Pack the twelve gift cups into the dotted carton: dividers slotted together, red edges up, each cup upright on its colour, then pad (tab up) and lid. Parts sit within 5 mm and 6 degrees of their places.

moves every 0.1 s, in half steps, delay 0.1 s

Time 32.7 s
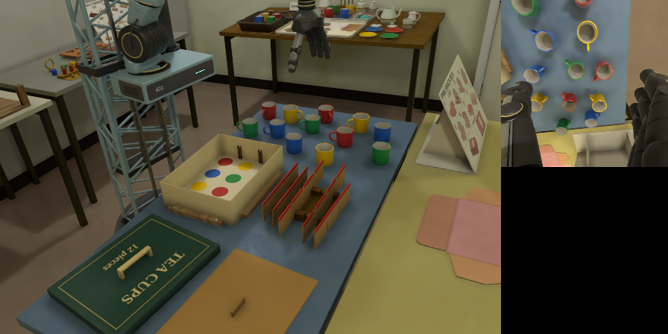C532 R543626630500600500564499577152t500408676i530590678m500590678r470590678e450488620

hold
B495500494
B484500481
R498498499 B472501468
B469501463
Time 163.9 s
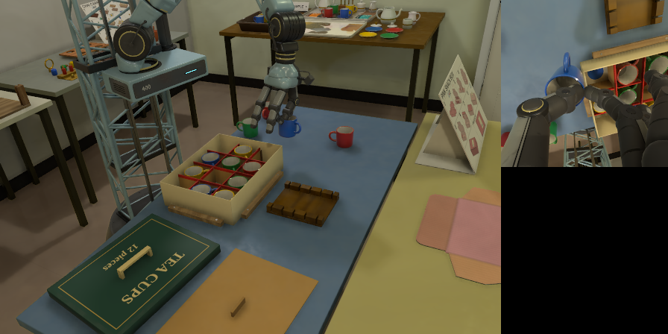C532 R510649556490599490424486437000t500488674i530595676m500508676r470599675e475512646

R420522468502556501500e517518481
R438530476500546500500e517520481
R466520488499526502500
R489506496
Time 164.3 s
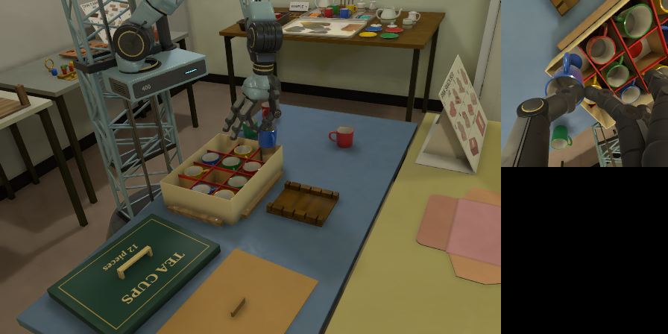C532 R495654550487599496406486470000t500488674i530595676m500508676r470599675e478515642

hold
hold
R498516499
R494536500
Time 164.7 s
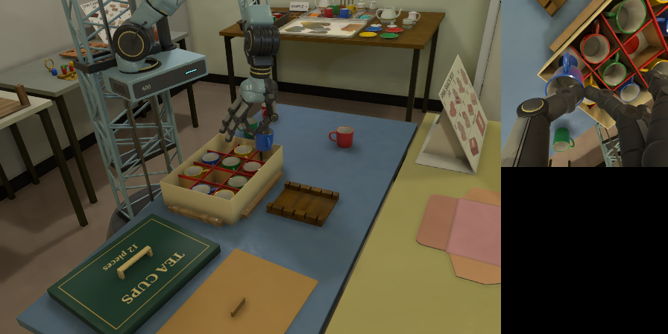C532 R494654550486599496405486471000t500488674i530595676m500508676r470599675e479516642

R494548498
R498550499
R500554500
R500556500
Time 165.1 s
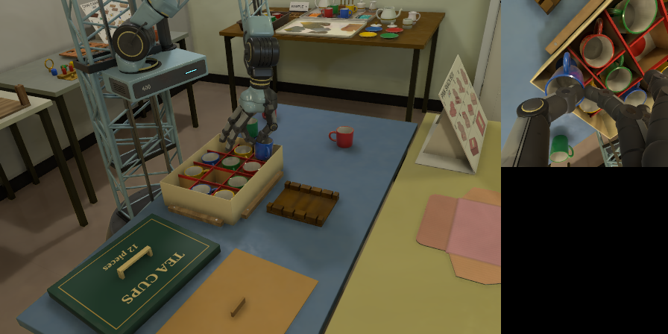C532 R493665550486599496406485471000t500488674i530595676m500508676r470599675e483522638

R498546499
R500532500t500515493m500478489r500499500
R500518500t500505498m500492497
R500510500t500499500m500500501r500501500
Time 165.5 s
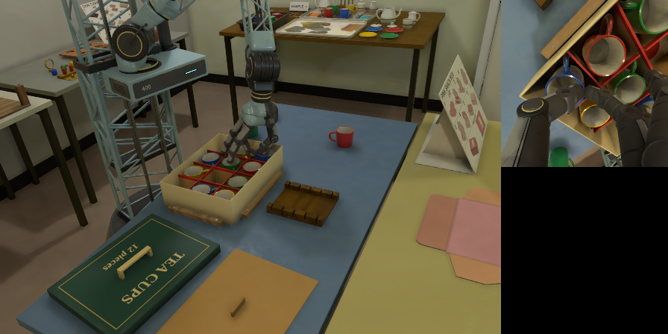C532 R493674550486599496406485471000t500488674i530595676m500508676r470598675e486526635

Rm500501500r500501500
Rt500500499
Rt500500499m500500499
Rt500498499m500502499
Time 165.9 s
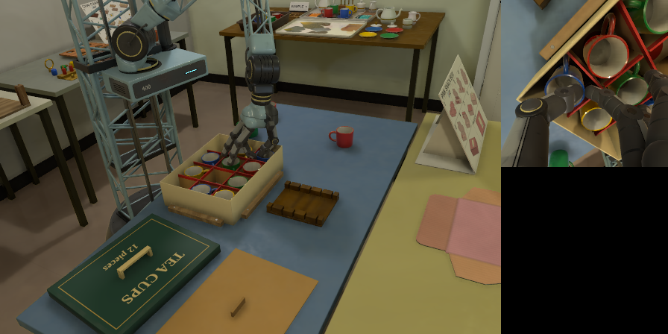C532 R493675550486599496405485471001t500486675i530595676m500510677r470600675e486526635

Rt500497499m500503499
R500496500t500499500m500501500
R500484500t500498500m500502500
R501466503t500498501i500513493m500504501r500511493
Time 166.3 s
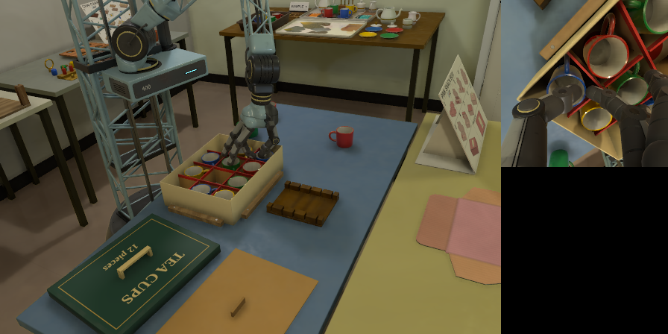C532 R493674550486599496406485471005t500484674i530595676m500512676r470599675e485525635

R512442508t500497501i500517491m500505501r500518488e483474530
R528428516500496500500t500497502i500517490m500504502r500518487e483472543
R560442529500494500500t500497501i500515489m500503501r500514489
R584470540499492502500i500513490m500502501r500509493
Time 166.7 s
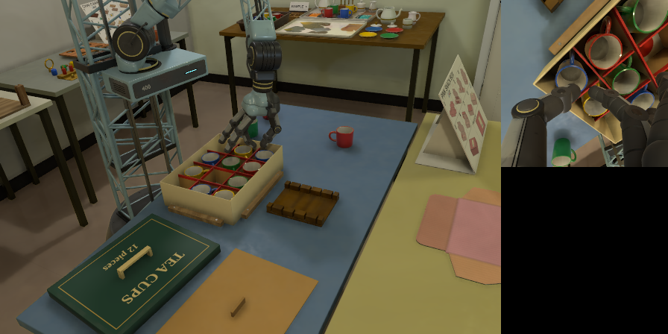C532 R498662552487599495406486469013t500481675i530612667m500517677r470617663e482520643

R594490546499492504500r500506496
R597498549499492502500i500506496
R595500548500492500500
R596500546500492500500r500501499
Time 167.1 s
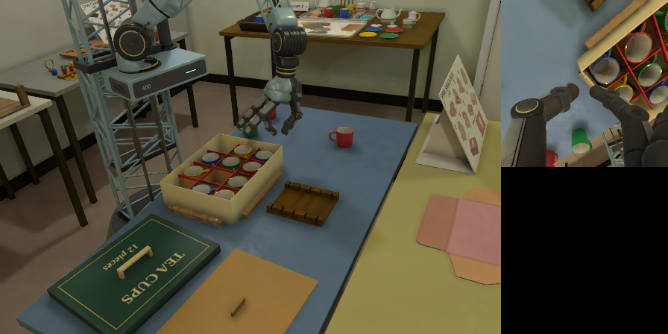C532 R518659563485599494408484464015t500480676i530625657m500518678r470623658e486525652

R595500548500492500500e523536531
R595500548500492500500i500502498
R595500548500492500500
R596502546500492500500
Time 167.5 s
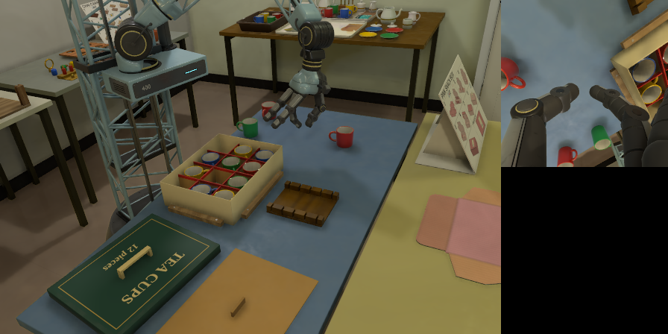C532 R539659573485599492411483459015t500480676i530623659m500518678r470623659e491532659

R594508546500492500500
R590516544500492500500
R576528537500494500500
R556538528500494500500
